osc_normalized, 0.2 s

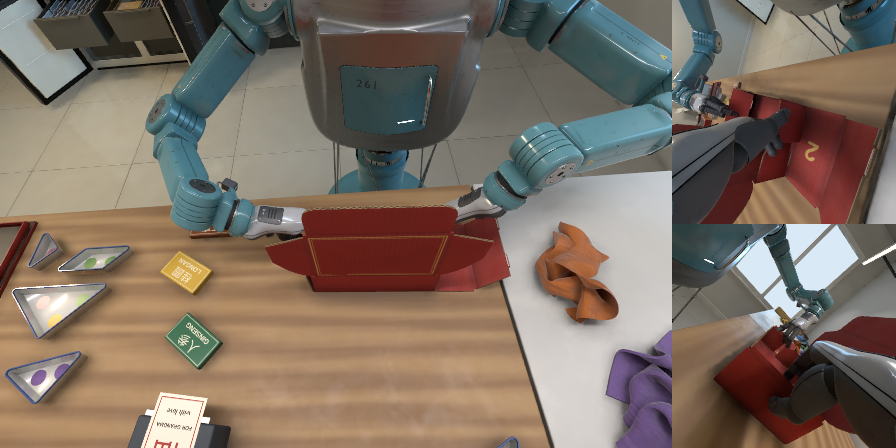R 501 -128 58, 5 38 -92, -8 92 37, 11, tips 15 33 123, 15 73 126, 6 44 70. L 495 146 59, 39 14 -91, 20 95 23, 0, tips 64 -96 80, 23 -80 105, 5 -84 111. Base. Camera 808 -10 633, -52 -11 -84, -10 99 -7

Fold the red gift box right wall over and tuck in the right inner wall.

[0.000, 0.000, 0.006, 0.000, 0.000, 0.000, 0.74, 0.000, -0.019, 0.002, 0.000, 0.025, 0.000, 0.000, 0.000, 0.000, 0.000, 0.000, 0.000, 0.000, 0.000, 0.000, 1.00, 0.000, 0.000, 0.000, 0.000, 0.000, 0.000, 0.000, 0.000, 0.000, 0.000, 0.000, 0.000]
